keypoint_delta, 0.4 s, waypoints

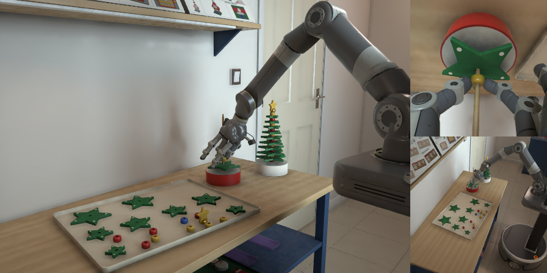R 76 368 1417, -33 88 33, -71 0 -71, 17, tips 0 -23 176, 30 94 176, 0 17 178, -30 95 176. Base. Camera 482, 0 20 98, 100 1 0

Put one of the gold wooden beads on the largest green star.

R501514499489501491509501511t500509497i500500500m500486495r500501500 B500500500
